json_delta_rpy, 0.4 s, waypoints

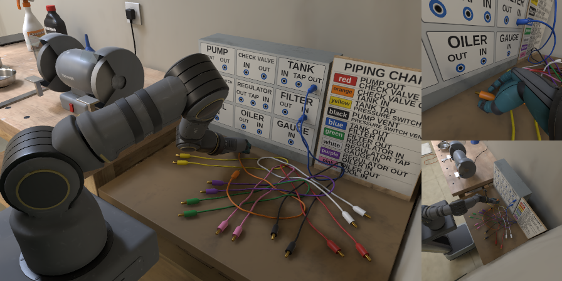R 620 2 11, 67 24 -70, 42 -90 10, 15, tips 16 21 104, 13 60 106, 6 37 62. Base. Camera -119 -434 550, 69 51 -51, 59 -81 -1

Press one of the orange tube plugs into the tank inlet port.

{"arm": {"position": {"x": 0.6, "y": 0.8, "z": -3.8}, "rotation": {"roll": -0.2, "pitch": 0.2, "yaw": -0.1}, "grip": 0.10, "thumb": {"thumb_x": -4.0, "thumb_y": 4.0, "thumb_z": 0.0}, "index": {"index_x": 0.0, "index_y": -7.0, "index_z": -1.0}, "middle": {"middle_x": 0.0, "middle_y": 0.1, "middle_z": 0.1}}, "base": {"forward": 0.1, "left": 0.0, "turn_left": 0.0}}
